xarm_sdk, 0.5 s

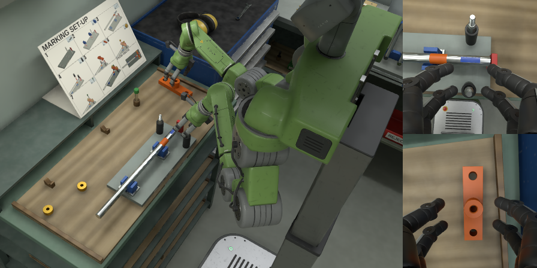R 626 -320 95, 23 -2 -97, -8 -100 0, 68, tips 18 -42 147, 18 42 147, -18 42 147, -18 -42 147. L 433 -73 133, 48 1 -88, 3 -100 0, 45, tips 19 31 147, 18 -30 147, -18 -25 147, -18 25 147. Base. Camera -74 878 1315, 28 -60 -75, -86 -51 10
right.set_servo_cartesian([626.2, -320.2, 95.3, -179.8, -13.2, -4.9])
right.set_gripper_position(455)
right.move_thumb(18.4, -41.8, 146.8)
right.move_index(18.4, 41.8, 146.6)
right.move_middle(-18.4, 41.8, 146.8)
right.move_ring(-18.4, -41.9, 146.9)
left.set_servo_cartesian([432.5, -73.2, 133.4, 179.9, -28.5, 1.6])
left.set_gripper_position(302)
left.move_thumb(18.5, 30.7, 146.6)
left.move_index(18.4, -30.1, 146.7)
left.move_middle(-18.4, -25.4, 146.7)
left.move_ring(-18.4, 25.2, 146.8)
base.move(0.0, 0.0, 0.0)

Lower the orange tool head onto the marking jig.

right.set_servo_cartesian([628.3, -325.2, 86.0, -180.1, -13.3, -5.1])
right.set_gripper_position(459)
right.move_thumb(18.4, -41.5, 146.7)
right.move_index(18.4, 41.4, 146.6)
right.move_middle(-18.4, 41.7, 146.7)
right.move_ring(-18.4, -41.5, 146.9)
left.set_servo_cartesian([540.3, -39.1, 183.0, 179.9, -28.5, -9.8])
left.set_gripper_position(289)
left.move_thumb(18.5, 30.2, 146.6)
left.move_index(18.4, -29.4, 146.7)
left.move_middle(-18.4, -29.8, 146.8)
left.move_ring(-18.4, 29.7, 146.9)
